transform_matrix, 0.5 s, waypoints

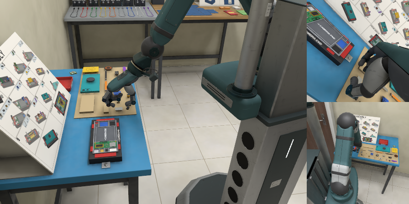R 150 504 41, 0 0 -100, 20 98 0, 20, tips 17 22 106, 17 71 108, 6 44 74. Base. Camera -607 692 542, 79 -33 -53, -37 -93 3
matrix: -0.980 0.200 0.002 0.150 0.200 0.980 -0.005 0.504 -0.003 -0.004 -1.000 0.041; gripper: 0.020; thumb: 0.017 0.022 0.106; index: 0.017 0.071 0.108; middle: 0.006 0.044 0.074
base: 0.000 0.000 0.000

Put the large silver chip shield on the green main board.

matrix: -0.980 0.200 0.002 0.150 0.200 0.980 -0.006 0.504 -0.003 -0.006 -1.000 0.041
base: 0.013 0.000 -0.001
